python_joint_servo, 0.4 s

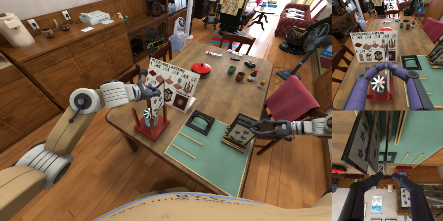R joints 21 71 -51 55 -36 47 -61, 365 -521 926, 51 57 -65, -74 67 1, 18, tips 0 -18 146, 0 17 146. L joints 42 4 -38 94 -45 -56 145, 528 -35 1115, 64 -53 -55, -65 -76 -3, 0, tips 0 5 145, 0 -9 146. Torso joints 642. Base. Head -9 51. Camera 90 -16 1505, 62 -10 -78, -16 -99 0
right.servo_j([0.366, 1.241, -0.881, 0.961, -0.621, 0.820, -1.068])
right.gripper.move(0.018)
right.move_thumb(0.000, -0.018, 0.146)
right.move_index(0.000, 0.017, 0.146)
left.servo_j([0.734, 0.070, -0.657, 1.638, -0.790, -0.975, 2.536])
left.gripper.move(0.000)
left.move_thumb(0.000, 0.005, 0.145)
left.move_index(0.000, -0.009, 0.146)
torso.move(0.642)
base.move(0.000, 0.000, 0.000)
head.move(-0.158, 0.891)

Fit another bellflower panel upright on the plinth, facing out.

right.gripper.move(0.019)
right.move_index(0.000, 0.017, 0.147)
left.servo_j([0.718, 0.082, -0.678, 1.628, -0.738, -0.950, 2.506])
left.move_thumb(0.000, -0.021, 0.128)
left.move_index(0.000, 0.030, 0.118)
head.move(-0.159, 0.892)
